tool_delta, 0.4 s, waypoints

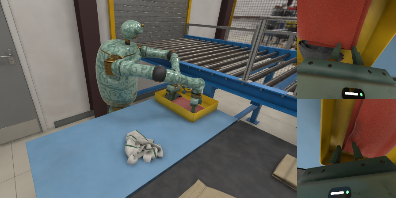R 326 613 995, 0 100 0, 37 1 93, 34. L 204 610 1179, -4 100 -3, -78 -5 -63, 34. Base. Camera 655, 1 46 89, 100 -3 0

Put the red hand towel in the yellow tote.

R500500500500500500500 L500504523500500500500 B500500500
